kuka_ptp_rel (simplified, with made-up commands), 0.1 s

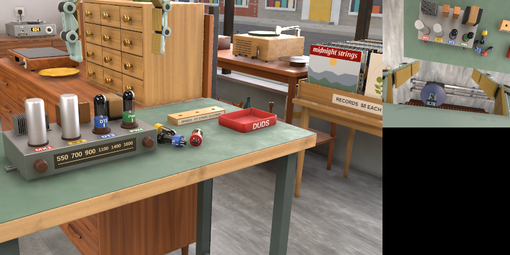R joints 7 37 90 0 53 -9, 848 -105 263, 0 0 -100, 3 -100 0, 167. Torso joints 145. Camera 88 278 393, 76 -56 -31, -59 -81 2

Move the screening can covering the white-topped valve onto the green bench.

PTP_REL {A1 -0.48, A2 1.27, A3 -1.87, A4 0.01, A5 0.73, A6 -3.56}
GRIP(127.5)
